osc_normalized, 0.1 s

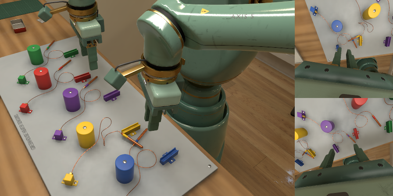R 466 -41 117, -1 0 -100, -17 -99 0, 60. L 470 237 126, 5 -1 -100, -38 -92 -1, 17. Camera 707 499 521, -47 -55 -69, -79 60 6

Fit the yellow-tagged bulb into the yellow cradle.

[0.000, 0.000, 0.000, 0.000, 0.000, 0.000, -0.10, 0.014, -0.028, -0.079, -0.010, -0.005, -0.290, 0.69]
